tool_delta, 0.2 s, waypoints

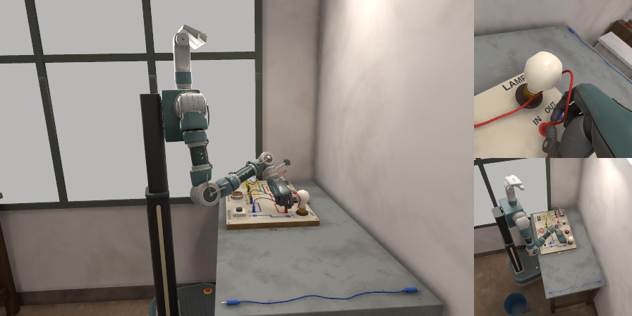R 202 476 1110, 14 99 6, 40 0 -92, 1, tips 18 35 107, 19 57 108, 6 45 63, -10 43 56, -22 41 51. Base. Camera 1323, 0 22 98, 100 2 0

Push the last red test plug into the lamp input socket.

R498500504501500501499t500503498i501496499m500499501r500501500l500500500 B500500500
